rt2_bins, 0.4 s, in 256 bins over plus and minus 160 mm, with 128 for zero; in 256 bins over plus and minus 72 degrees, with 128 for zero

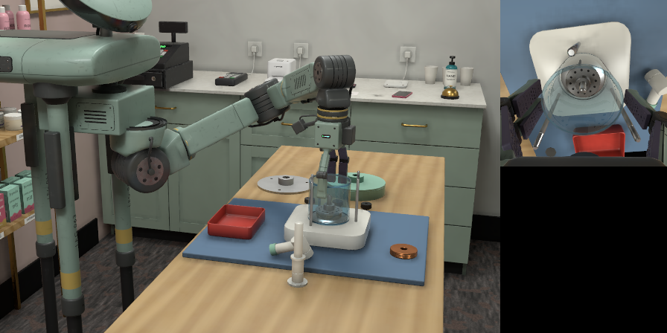R 682 -42 121, 0 1 -100, -12 -99 -1, 103. Base. Camera 879 -1408 564, -25 93 -28, 96 26 0

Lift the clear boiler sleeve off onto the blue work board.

0 128 128 127 128 128 128 89 128 128 128
